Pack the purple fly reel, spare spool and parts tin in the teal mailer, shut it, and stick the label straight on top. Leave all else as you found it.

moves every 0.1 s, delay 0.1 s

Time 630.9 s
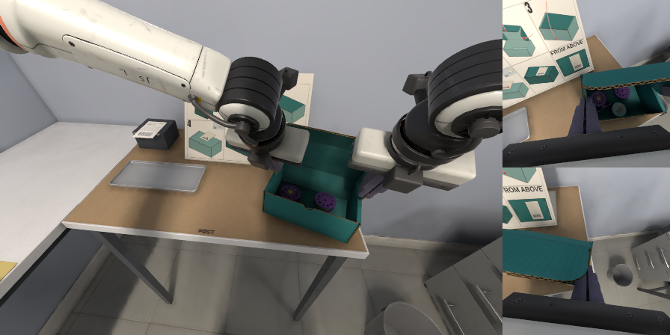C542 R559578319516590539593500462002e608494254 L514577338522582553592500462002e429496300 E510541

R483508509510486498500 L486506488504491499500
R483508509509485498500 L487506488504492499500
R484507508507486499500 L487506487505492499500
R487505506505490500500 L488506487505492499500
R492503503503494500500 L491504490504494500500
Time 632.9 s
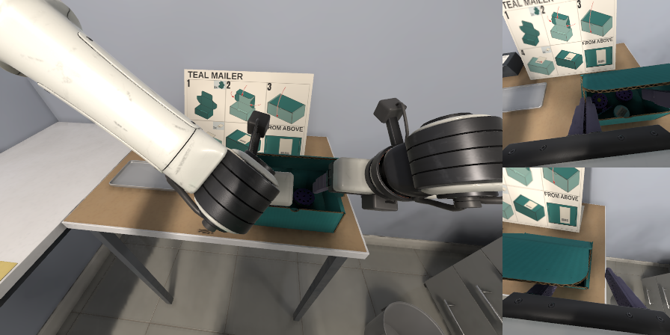C542 R549582324507581558599501488103e607495258 L502582329507570571600499490002e437492298 E510541

R500500499
R500493494
R499485489500499500500e503491486
R498477484499497499500e503488481
R497472481499494496500e504487478
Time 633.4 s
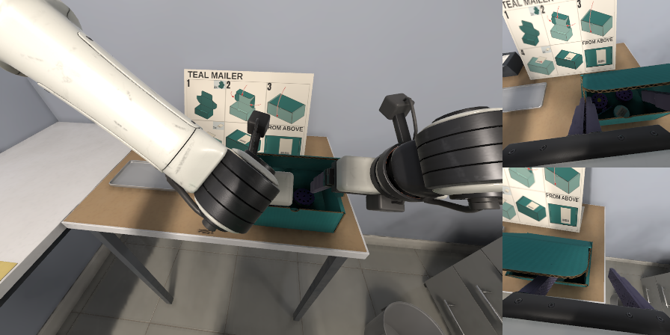C542 R549579322506581559599501488110e607493254 L502582329507570571600499490002e436492297 E510541

R496472483498490494500e502489480
R494475487497487492500
R493477492497485491500
R492478496497485490500
R491479500497485490500
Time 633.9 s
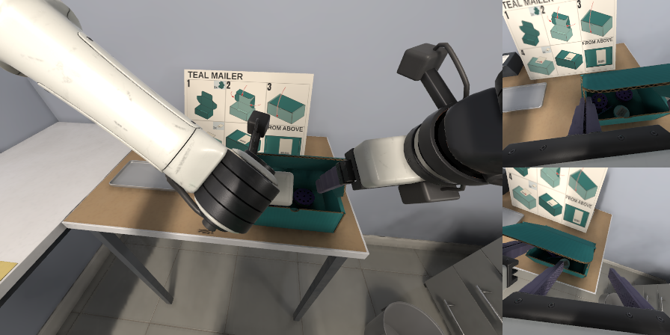C542 R546564314505582557599488509110e609488245 L502582329507570571600499490002e437492298 E510541

R490480502497485491500
R490481503497486491500
R491481505497486491500
R491482507497485491500
R491482508498485491500e489494505
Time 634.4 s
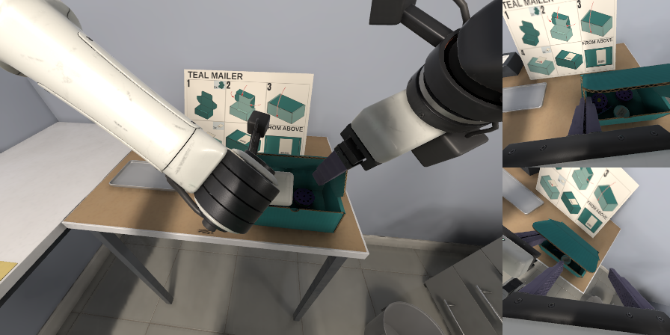C542 R541553315504585553589472537110e605485246 L502582329507570571600499490002e437492298 E510541

R491482510498485490500e488494506
R491482511497485490500e488496509
R491484514497485491500e488498511
R492487517498486492500
R495494513499490494500
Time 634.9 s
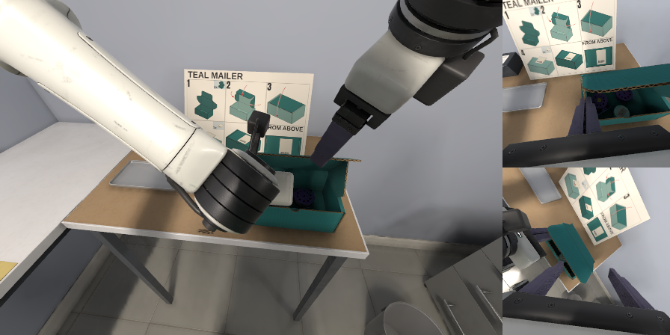C542 R536543321505587550568461562110e598482250 L502582329507570571600499490002e437492297 E510541

R498500508500495496500
R500502504500498498500
hold
hold
R500500500
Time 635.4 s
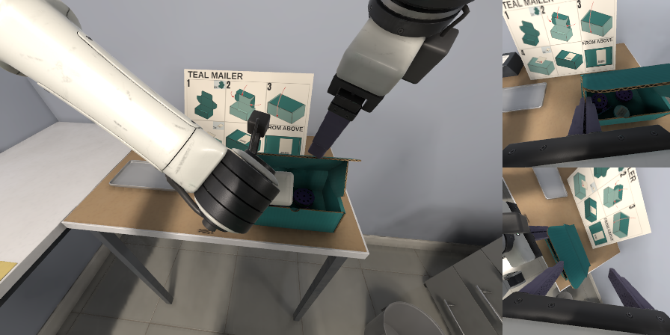C542 R535542325506587549558457569110e596483254 L502582329507570571600499490002e437492297 E510541

hold
R500502501
R500505501
R500508502
R500509502501499500500
R500509499502499500500
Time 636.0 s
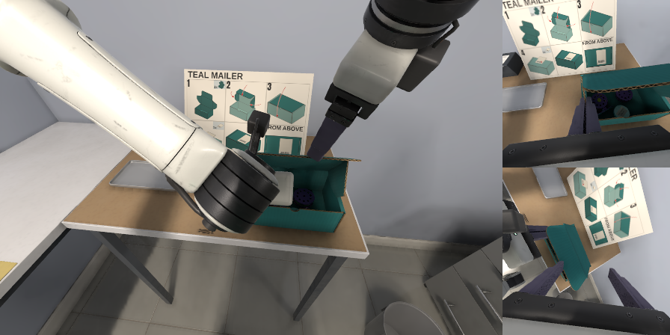C542 R535544325506587549558457569110e596483254 L502582329507570571600499490002e437492297 E510541

R500509495502500500500
R499509495503500500500
R499509495503500500500
R500508497
R500506498501501500500
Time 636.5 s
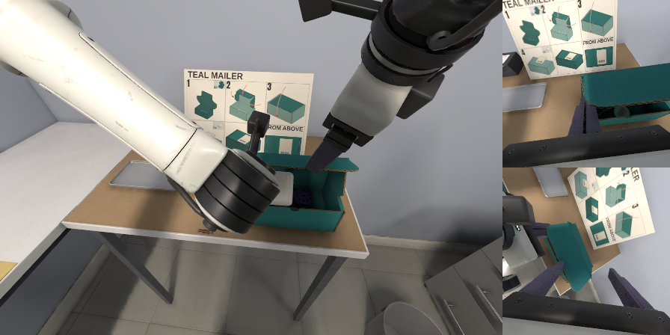C542 R534549323505585553558454568110e597484254 L501582330507570571600499491002e437492298 E510541

hold
hold
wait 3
L500499500500500499528
hold
hold
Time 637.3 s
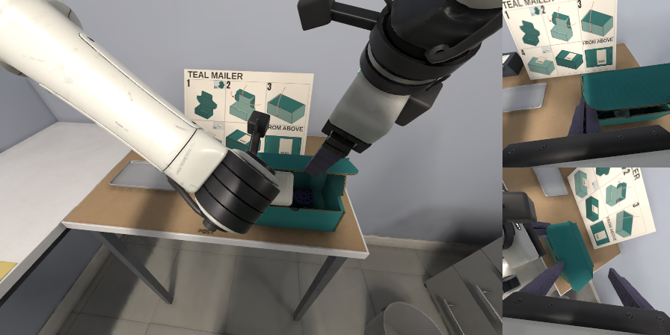C542 R534550323505584553558454567110e598484253 L501582330507570571600499491002e437492298 E510541

hold
hold
hold
L500497497
L499490491
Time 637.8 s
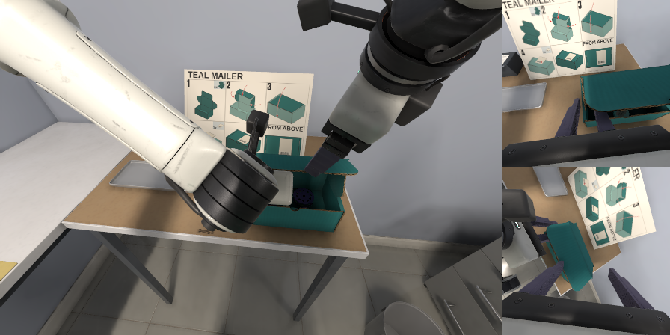C542 R534550323505584553558454567110e598484254 L502582330508570571600499491030e436492298 E510541

L493482487
L484478486
L474479491498500500500
L464484501493501499500e440501483
L465491517489502497500e432514485
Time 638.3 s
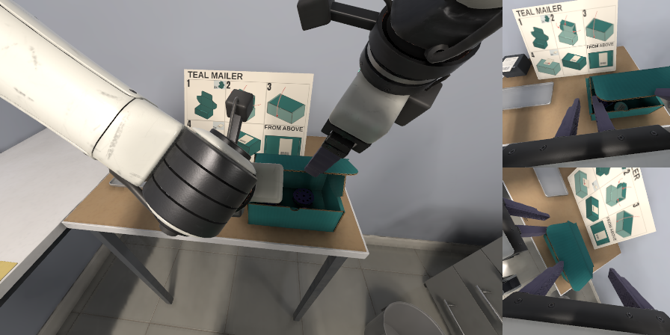C542 R534550323505584553558454567110e597484254 L495572324508571570600498490030e426487292 E510541

L475499534487502496500
L486506544485502496500
L495510548484503496500
R500501501 L504512547484504495500
L513514545485503495500
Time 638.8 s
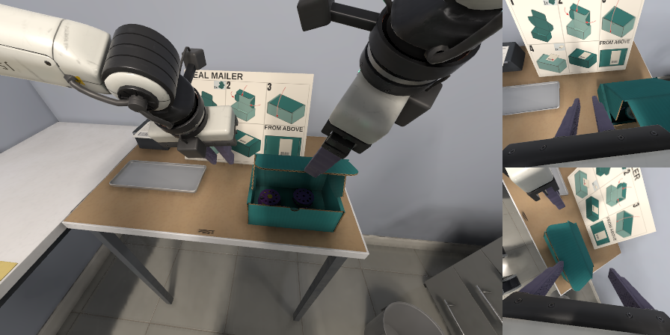C542 R534550323505584553558454567110e598484254 L483572342517586549599488488030e401500291 E510541

L523516541485503495500
L532518535484504495500
L540519526484504496500
L546520517486503496500
L550521509487503495500
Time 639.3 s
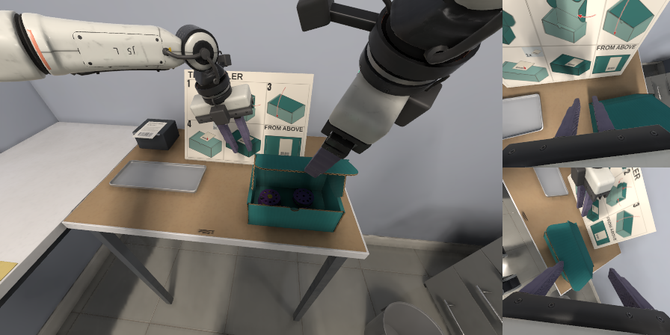C542 R534550322506584553558454567110e598484254 L496581363527595518596475488030e418513306 E510541

L551522502487503495500
L548524494490502497500
L541525487495501499500
L528521483
L512514483500500499500e497498500
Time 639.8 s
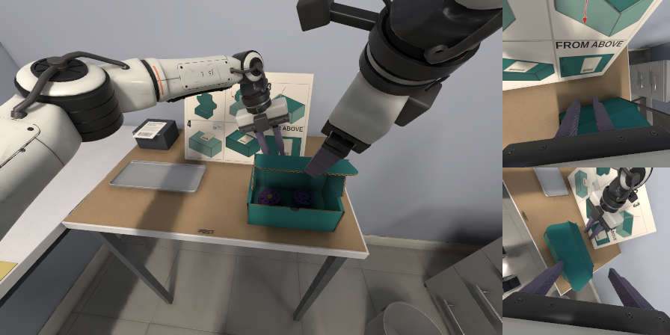C542 R534550322505585553558454567110e597484254 L520593363534594497594466490030e445527313 E510541

L503508486e491496500
L500504491
L500503495
L499501499
hold
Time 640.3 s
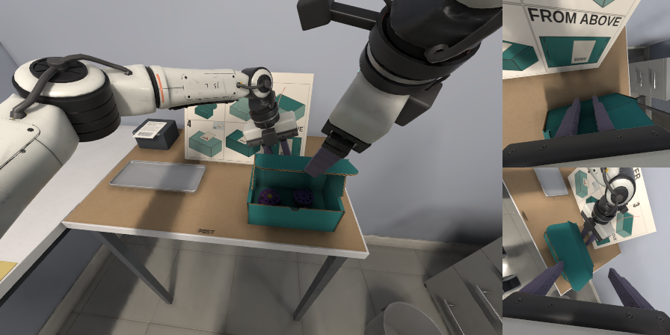C542 R534550323505585553558454567110e598484254 L525598356534594497593465490030e442526313 E510541

hold
hold
R500504500502500499500 L500501500500500500540
R500508498503500499500 L500501500500500500540
R500512497504500499500 L500500500500500500540
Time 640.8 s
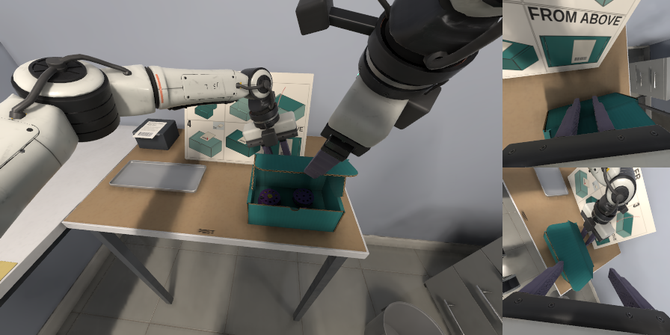C542 R534551322506584554558453567110e597484254 L525598356534594497593465490030e442526313 E510541

R500514497505500499500e499497497 L500500501500500500540
R500517498505500499500e497497499 L500500501500500500540
R500518500505500499500 L500500500500500500540
R501518502505500499500
R501517504504500499500
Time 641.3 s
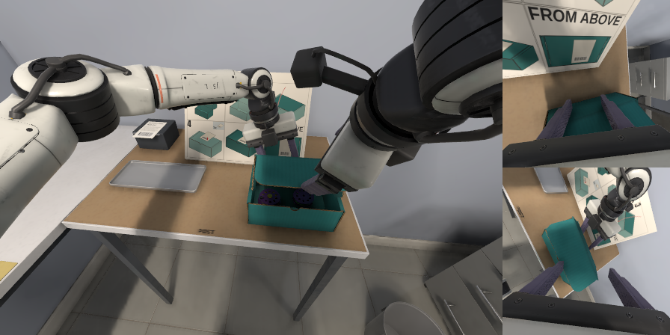C542 R534559321506579561557447562110e597483253 L525598356535594497593465490070e442526313 E510541

R501516507
R501516509
R502515511497500500500
R502514511494500501500
R501514511491500501500
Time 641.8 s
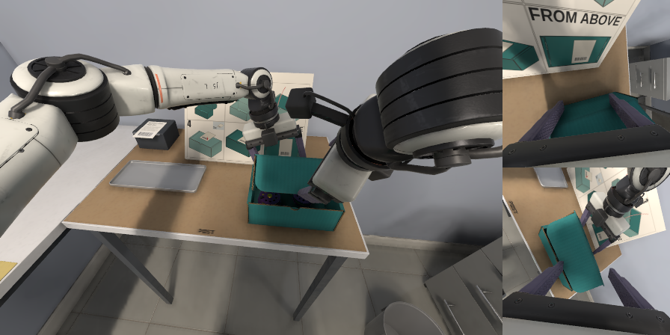C542 R535567325506579561557447563110e596486258 L525598356534594497593465490110e442526313 E510541

R501514510490500501500
R501515509489500501500
R501515508489500501500e495509513
R501517505488500501500
R501519502488500501500
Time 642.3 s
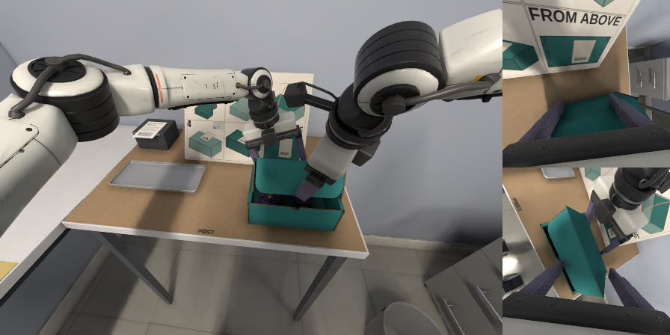C542 R535575329504591542558464573110e595492265 L525598356534594497593465490110e442526313 E510541

R501519501489501501500
R500518501488501500500
R500515501486500501500
R499517498483500502500
R499518493482501503500
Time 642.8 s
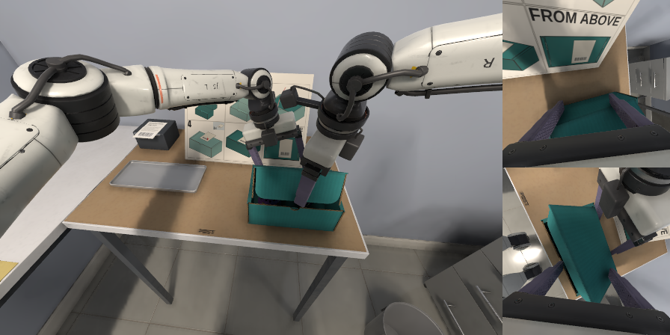C541 R535583330503598519558483580111e593499273 L525598356535594497593465490110e442526313 E510541

R499516488484501503500
R499515490490500503500
R500511493495500502500
R500507495
hold
